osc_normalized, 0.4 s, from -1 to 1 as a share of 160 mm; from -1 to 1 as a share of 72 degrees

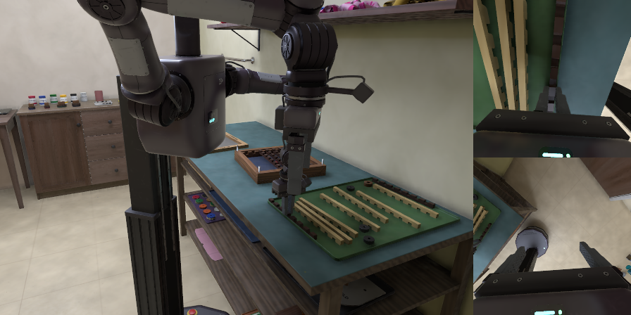R 433 -360 389, 0 0 -100, 0 -100 0, 110. L 340 159 28, 0 1 -100, -74 -68 0, 12. Base. Camera 495 -901 608, -29 90 -34, 95 31 0

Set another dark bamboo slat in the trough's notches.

[0.000, 0.000, 0.000, 0.000, 0.000, 0.000, -1.00, -0.001, 0.001, 0.139, 0.000, 0.000, 0.000, 1.00, 0.000, 0.000, 0.000]
